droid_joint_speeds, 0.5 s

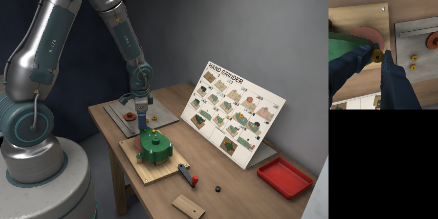R joints 7 27 130 18 19 21, 461 -30 112, 11 9 -99, 71 70 14, 23. Torso joints 257. Base. Camera -213 -674 759, 66 52 -54, 62 -78 1

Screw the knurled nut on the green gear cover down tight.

[-0.09, -0.01, 0.04, -0.78, -0.13, 2.49, 0.89, 0.000, 0.000, 0.000, 0.000]
